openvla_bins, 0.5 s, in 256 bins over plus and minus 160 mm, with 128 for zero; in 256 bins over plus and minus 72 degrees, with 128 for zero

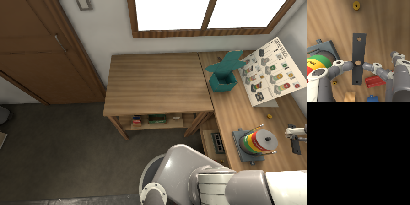R 763 194 725, -1 49 87, 96 26 -13, 24, tips 0 -26 159, 30 98 175, 0 20 160, -30 95 176. Base. Camera 874, 0 -48 -88

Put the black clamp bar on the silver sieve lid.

69 113 93 128 124 119 15 128 128 128 128 128 128 128 128 128 128 128 128 128 128 128
